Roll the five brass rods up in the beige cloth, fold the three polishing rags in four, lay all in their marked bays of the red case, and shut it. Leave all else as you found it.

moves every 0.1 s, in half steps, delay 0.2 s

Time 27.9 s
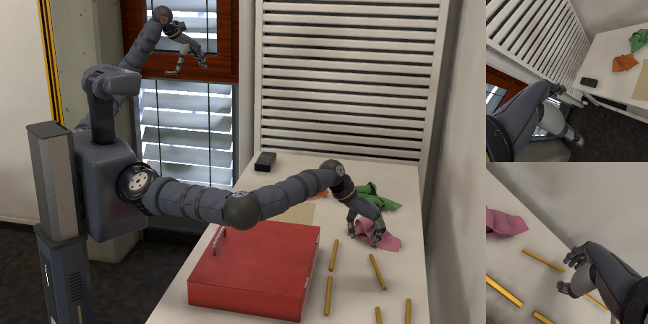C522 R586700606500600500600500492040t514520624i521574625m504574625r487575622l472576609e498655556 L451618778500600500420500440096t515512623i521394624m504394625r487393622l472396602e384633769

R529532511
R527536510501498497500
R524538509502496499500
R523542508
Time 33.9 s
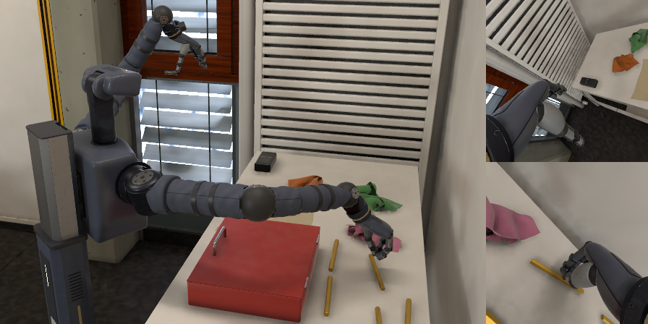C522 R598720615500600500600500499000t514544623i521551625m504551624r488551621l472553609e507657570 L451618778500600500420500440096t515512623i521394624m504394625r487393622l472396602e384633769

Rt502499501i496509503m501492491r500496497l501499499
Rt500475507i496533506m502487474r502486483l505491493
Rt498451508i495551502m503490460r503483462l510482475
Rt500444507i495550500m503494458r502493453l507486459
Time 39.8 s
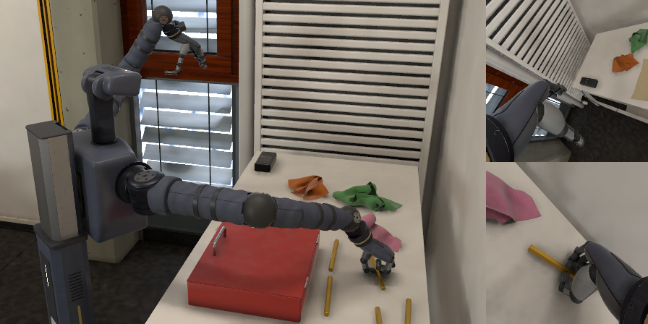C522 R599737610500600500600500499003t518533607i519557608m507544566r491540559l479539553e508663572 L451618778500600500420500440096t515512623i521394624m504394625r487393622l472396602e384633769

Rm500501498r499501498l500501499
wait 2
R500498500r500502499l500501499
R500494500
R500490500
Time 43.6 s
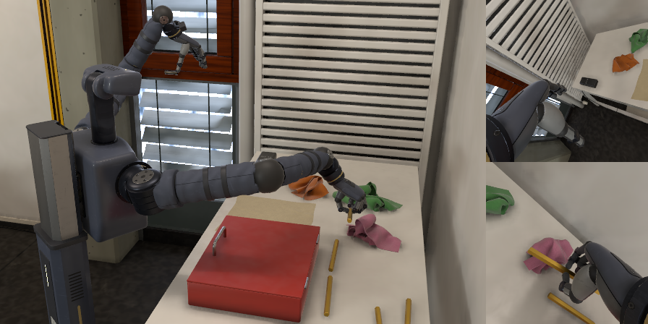C522 R586712661500600500599500483002t518533607i519557608m507545563r490543556l478542551e514651598 L451618778500600500420500440096t515512623i521394624m504394625r487393622l472396602e384633769

R456502553500504500500
R454504552500504500500
R451506551500504500500
R446508551500504500500
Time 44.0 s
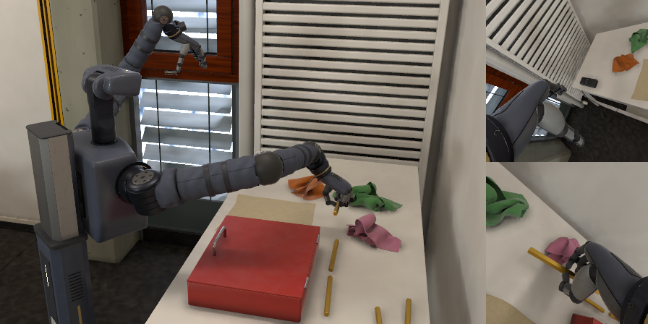C522 R577712673500600500598500480002t518533607i519557608m507545563r490543556l478542551e514649606 L451618778500600500420500440096t515512623i521394624m504394625r487393622l472396602e384633769

R443508549
R442508544500504500500
R443510542
R441512538500504500500
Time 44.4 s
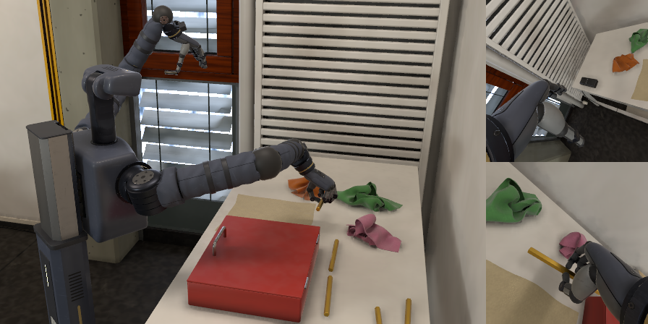C522 R565714684500600500597500477002t518533607i519557608m507545563r490543556l478542551e513648614 L451618778500600500420500440096t515512623i521394624m504394625r487393622l472396602e384633769

R442512531
R440512525500502500500
R438512521e494492522
R436514521t498503498
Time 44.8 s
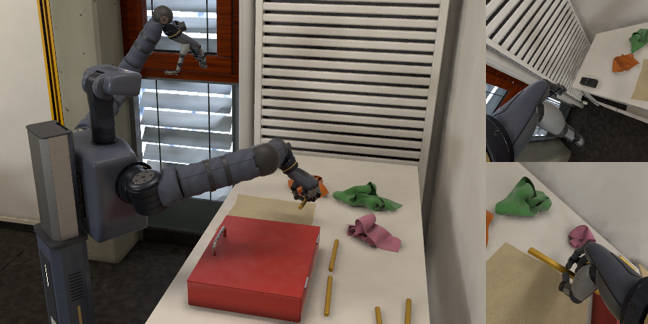C522 R552717692501600500597499475002t518533607i519557608m507545563r490543556l478542551e513648620 L451618778500600500420499440096t515512623i521394624m504394625r487393622l472396602e384633769

R433514520
R431516521
R435518519
R437520518
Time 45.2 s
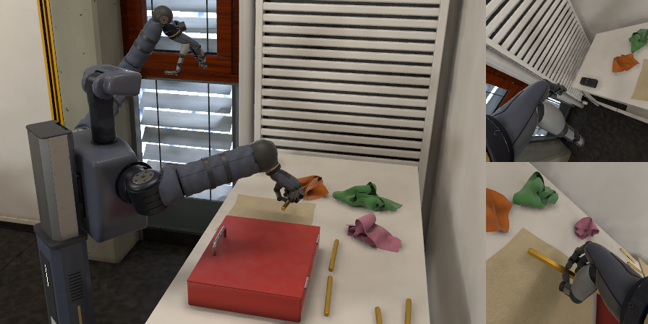C522 R538721697501600500597499474002t518533607i519557608m507545563r490543556l478542551e511647625 L451618778500600500420500440096t515512623i521394624m504394625r487393622l472396602e384633769

R446520515
R457518513
R470518508
R480520505
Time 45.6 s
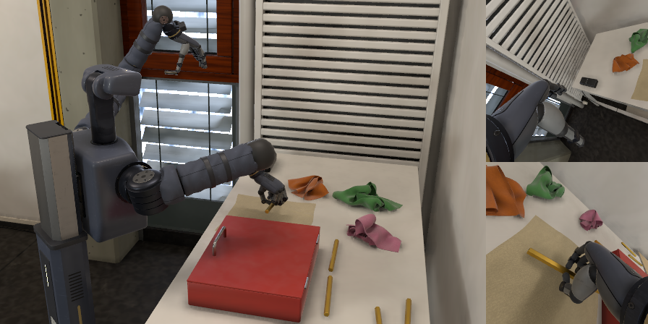C522 R525725700501600500597499474002t517533607i519557608m507545563r490543556l478542551e510648631 L451618778500600500420500440096t515512623i521394624m504394625r487393622l472396602e384633769

R489520501
R494518501
R496514500
R498510501
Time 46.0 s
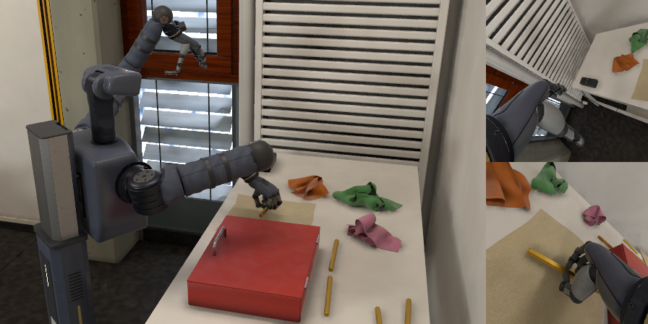C522 R521730701501600500597500474002t517533607i519557608m507545563r490543556l478542551e509651634 L451618778500600500420500440096t515512623i521394624m504394625r487393622l472396602e384633769

hold
R500500500500502500500
hold
hold
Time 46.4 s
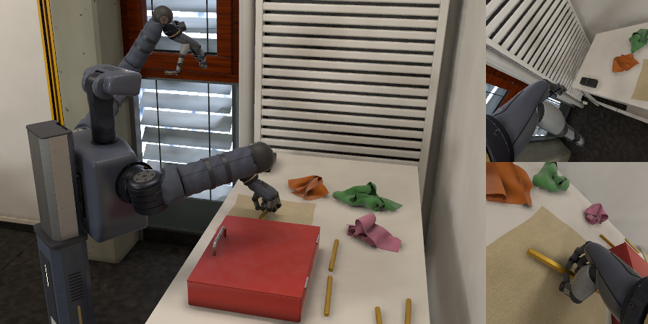C522 R521732702500600500597500474002t517533607i519557608m507545563r490543556l478542551e509652635 L451618778500600500420500440096t515512623i521394624m504394625r487393622l472396602e384633769

R499500498
R499502498
R500506500
R500510500
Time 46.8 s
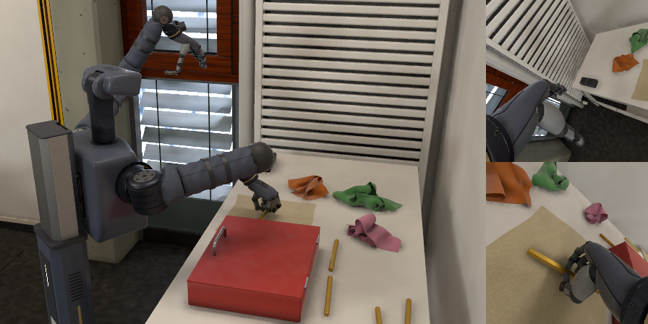C522 R521732702500600500596500473002t517533607i519557608m507545563r490543556l478542551e509653635 L451618778500600500420500440096t515512623i521394624m504394625r487393622l472396602e384633769

R500512500
R500512500
R500508500
R500506500
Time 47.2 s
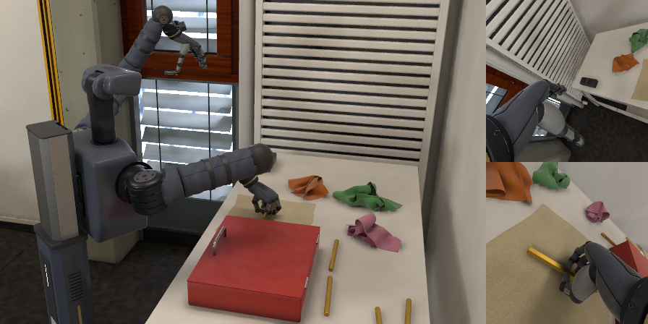C522 R521735702500600500596500473002t517533607i519557608m507545563r490543556l478542551e509654636 L451618778500600500420500440096t515512623i521394624m504394625r487393622l472396602e384633769

hold
hold
hold
Rt500502499i501497498
Rt500500501i500499500
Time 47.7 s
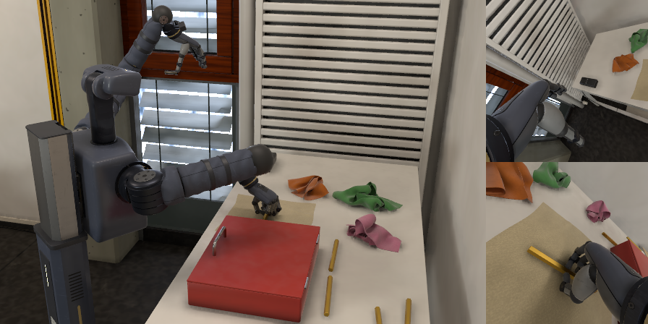C522 R521736702500600500596500473002t517533607i519557607m507545563r490543556l478542551e509655636 L451618778500600500420500440096t515512623i521394624m504394625r487393622l472396602e384633769

Rt500498500i500501500
Rt500496501i500502500
Rt500495500i499504500
Rt500494501i499508500m500499503r500499502l500499501
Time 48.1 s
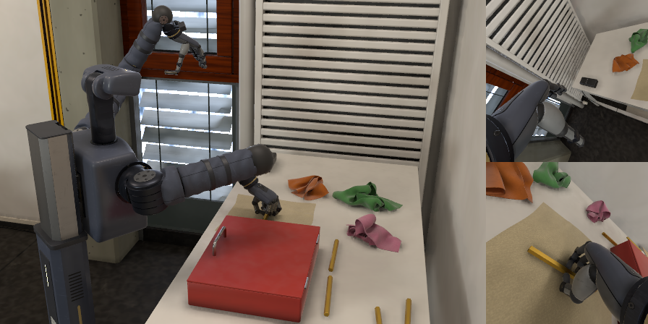C522 R521736702500600500596500473004t517532607i518558608m507545563r490543556l478542551e509655636 L451618778500600500420500440096t515512623i521394624m504394625r487393622l472396602e384633769

Rt500498499m500500506r500496504l501497503
Rm500498507r500499505l500499504
Rt501501499i500501500m500500506r500497505l501499503
Rm500500505r500500506l500501504
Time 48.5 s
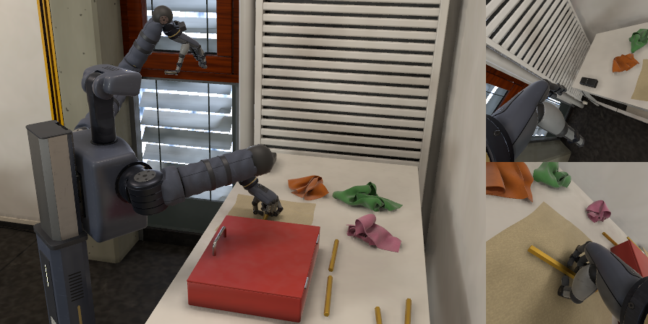C522 R521736702500600500596500473013t517527607i518565607m507544567r490541558l478540553e509655636 L451618778500600500420500440096t515512623i521394624m504394625r487393622l472396602e384633769

Rl501499504
R499498498m500500503l501499504
Rr500500502
hold
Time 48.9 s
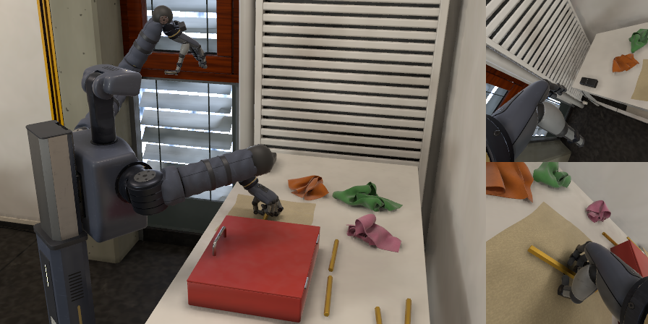C522 R521736702500600500596500474012t517528606i518566607m507544573r490540565l479540558e509655636 L451618778500600500420500440096t515512623i521394624m504394625r487393622l472396602e384633769

R500500500
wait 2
R500494500
R500488500
R500480500
R500476500
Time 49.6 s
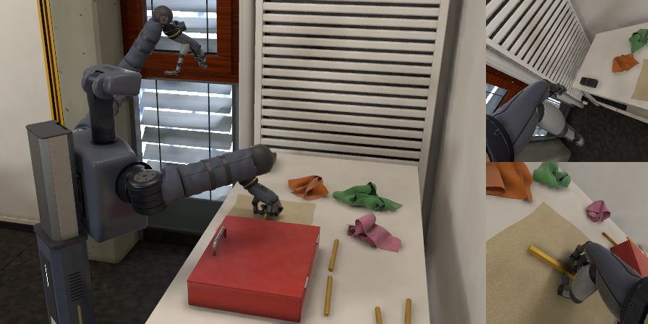C522 R521735702500600500596500473012t517528606i518566607m507543574r490540566l479539559e509654636 L451618778500600500420500440096t515512623i521394624m504394625r487393622l472396602e384633769

R500474500
R500474500
R500478500
R500486500
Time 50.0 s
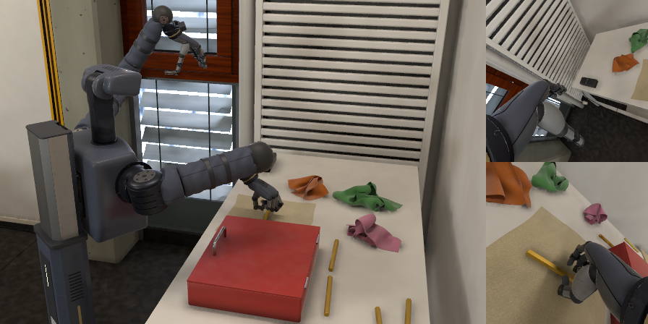C522 R521731702500600500596500473012t517528606i518566607m507543574r490540566l479539559e509652635 L451618778500600500420500440096t515512623i521394624m504394625r487393622l472396602e384633769

R500492500
hold
hold
hold
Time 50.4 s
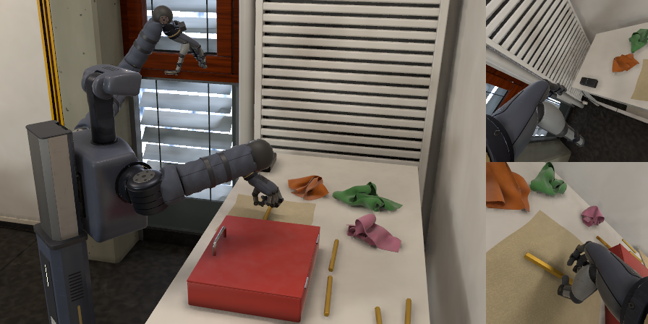C522 R521727702500600500596500473012t517528606i518566607m507543574r490540566l479539559e509650634 L451618778500600500420500440096t515512623i521394624m504394625r487393622l472396602e384633769

R516490496t499492501i499509500
R535480489t498486505i498517506
R555470480t496484510i498515509
R569464472t498488509
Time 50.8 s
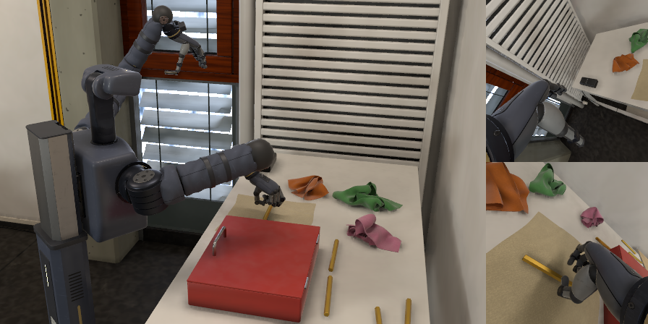C522 R523726701500600500596499474018t517524607i517570608m507543574r490540566l479539559e509650633 L451618778500600500420500440096t515512623i521394624m504394625r487393622l472396602e384633769

R573464467t498494505i499505505
R571466464t500497502
R566470462
R563472462e503486461
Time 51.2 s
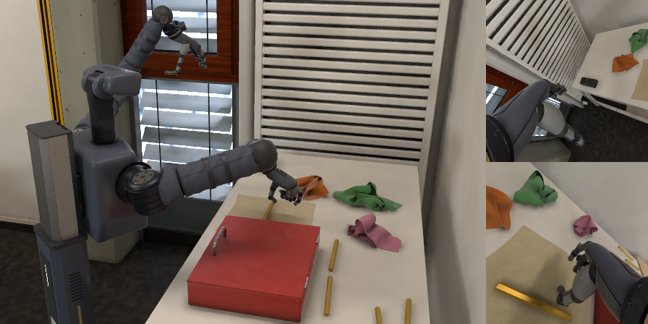C522 R538718695500600500596500474039t514509616i515584617m507543574r490540566l479539559e511647625 L451618778500600500420500440096t515512623i521394624m504394625r487393622l472396602e384633769

R562478460
R561482458500500500500
R557486451
R556490440
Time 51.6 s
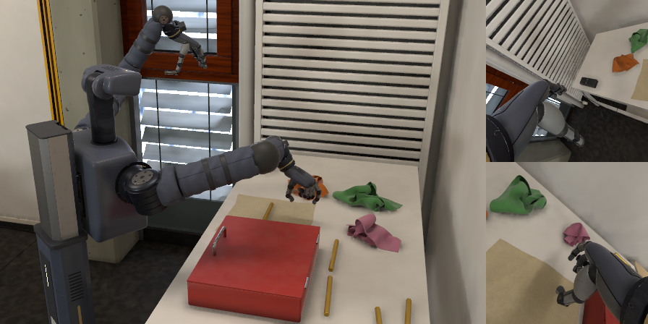C522 R552713686500600500596500474041t515509617i515585618m507543574r490540566l479539559e512645616 L451618778500600500420500440096t515512623i521394624m504394625r487393622l472396602e384633769

R552490429
R549490421
R546490419
R540492417
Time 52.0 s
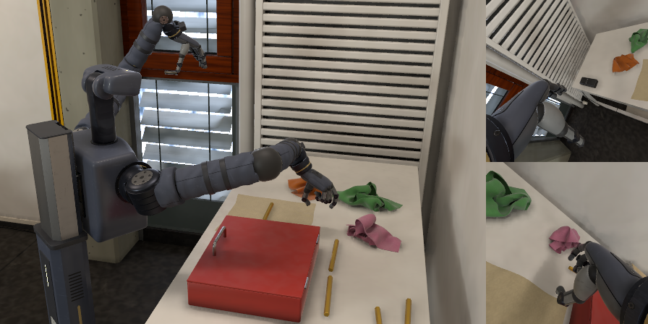C522 R564710672500600500596500474041t515509617i515585618m507543574r490540566l479539559e513645605 L451618778500600500420500440096t515512623i521394624m504394625r487393622l472396602e384633769

R533496421
R526498428
R519500436e488502451
R514504444
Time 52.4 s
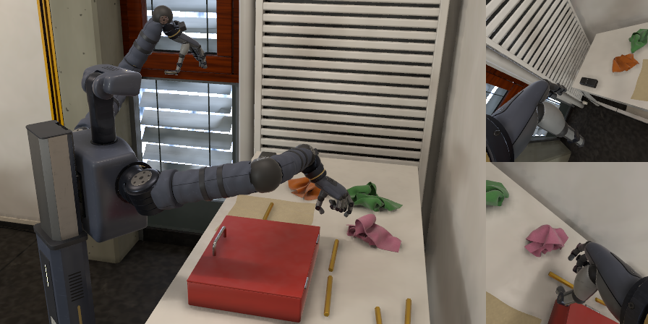C522 R573709654500600500596500474041t515509617i515585618m507543574r490540566l479539559e512647591 L451618778500600500420500440096t515512623i521394624m504394625r487393622l472396602e384633769

R511512450
R508522454
R506532458
R503536461
